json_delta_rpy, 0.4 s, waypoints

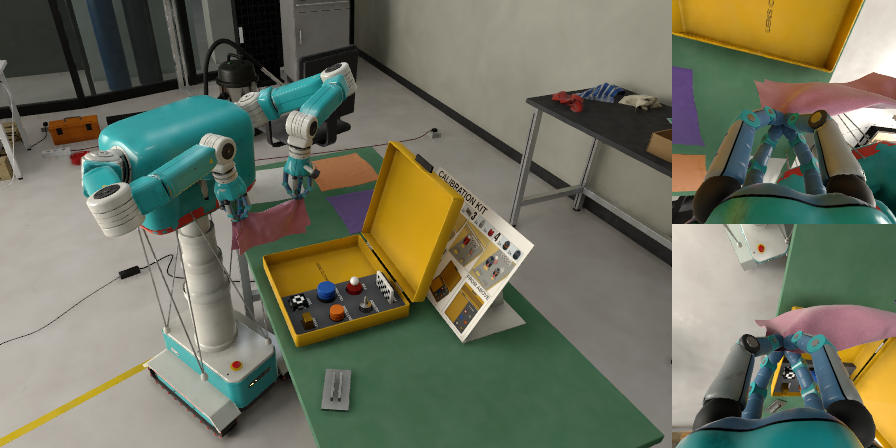R 343 -73 198, 4 14 -99, 88 46 10, 6, tips 0 -9 123, 8 0 121, 0 10 123, -9 0 122. L 394 104 200, -4 -13 -99, 48 -87 10, 0, tips 0 6 120, 9 0 121, 0 -7 120, -4 0 119. Base. Camera 1292 -799 952, -53 64 -56, 77 63 -1

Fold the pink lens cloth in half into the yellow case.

{"right": {"position": {"x": 2.2, "y": 40.5, "z": -1.5}, "rotation": {"roll": -0.7, "pitch": 0.1, "yaw": -4.1}, "grip": 0.00, "thumb": {"thumb_x": 0.0, "thumb_y": 16.5, "thumb_z": -10.3}, "index": {"index_x": -20.1, "index_y": 0.0, "index_z": -13.4}, "middle": {"middle_x": 0.0, "middle_y": -23.8, "middle_z": -16.7}, "ring": {"ring_x": 22.3, "ring_y": 0.0, "ring_z": -15.4}}, "left": {"position": {"x": 14.6, "y": 36.0, "z": -1.8}, "rotation": {"roll": 0.2, "pitch": -0.3, "yaw": -4.1}, "thumb": {"thumb_x": 0.0, "thumb_y": -10.4, "thumb_z": -6.9}, "index": {"index_x": -18.7, "index_y": 0.0, "index_z": -12.5}, "middle": {"middle_x": 0.0, "middle_y": 17.2, "middle_z": -11.1}, "ring": {"ring_x": 14.4, "ring_y": 0.0, "ring_z": -10.3}}, "base": {"forward": 0.2, "left": 0.0, "turn_left": 0.0}}
